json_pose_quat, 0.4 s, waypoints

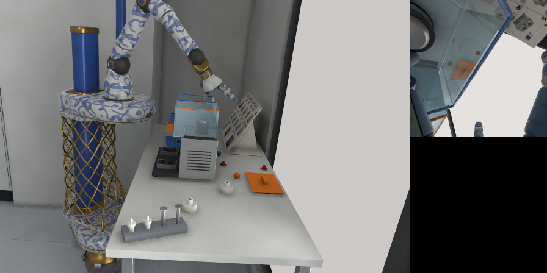R 601 103 1021, 52 27 -81, 70 41 59, 142, tips 0 -105 129, 95 55 129, -96 56 128. Base. Camera 1163 -1247 1349, -41 85 -32, 89 46 9
{"arm": {"position": [0.601, 0.103, 1.021], "rotation": [0.165, 0.479, 0.822, 0.261], "gripper": 0.142, "thumb": [0.000, -0.105, 0.129], "index": [0.095, 0.055, 0.129], "middle": [-0.096, 0.056, 0.128]}, "base": [0.000, 0.000, 0.000]}

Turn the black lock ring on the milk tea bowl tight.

{"arm": {"position": [0.566, 0.118, 1.018], "rotation": [0.156, 0.485, 0.820, 0.262], "thumb": [0.000, -0.119, 0.116], "middle": [-0.095, 0.056, 0.129]}, "base": [0.000, 0.000, 0.001]}
